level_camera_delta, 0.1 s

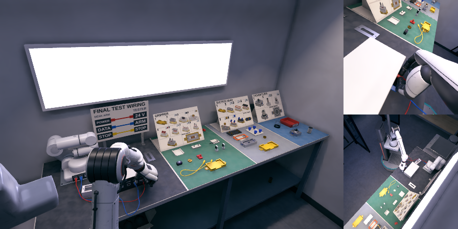R -159 887 894, -31 95 8, 84 23 49, 0, tips 24 54 155, 26 79 157, 10 64 89, -14 61 79, -31 60 72. Base. Camera 921, 1 42 91, 100 -2 0

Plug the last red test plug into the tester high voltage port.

R498500503500499500501t506515493i504483490m500500499r499500500l501499500 B500500500
